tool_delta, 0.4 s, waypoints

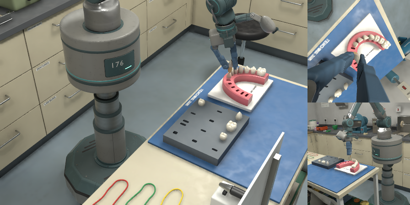R 282 760 1201, 26 96 -1, 96 -26 -6, 14. Base. Camera 1767, 0 61 79, 100 0 0

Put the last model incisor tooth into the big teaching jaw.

R500497511501500501495 B500500500
